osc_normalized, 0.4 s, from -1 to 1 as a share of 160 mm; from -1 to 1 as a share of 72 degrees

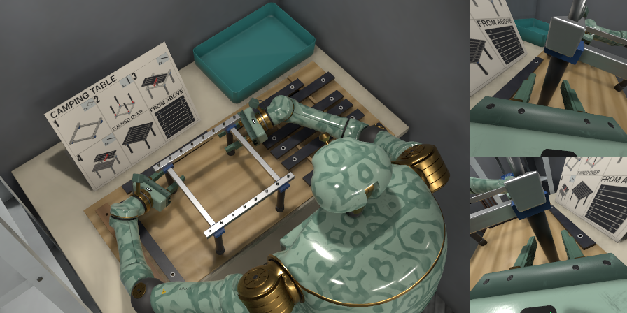R 579 -29 90, 25 93 -26, 96 -26 -3, 50. L 584 165 90, 24 -93 -28, -97 -26 2, 51. Base. Camera -181 475 1557, 41 -29 -86, -62 -79 -3

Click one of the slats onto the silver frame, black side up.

[-0.057, -0.228, 0.021, -0.110, 0.025, -0.054, 0.10, -0.055, 0.233, 0.060, 0.109, 0.024, 0.050, 0.08, 0.000, 0.000, 0.000]
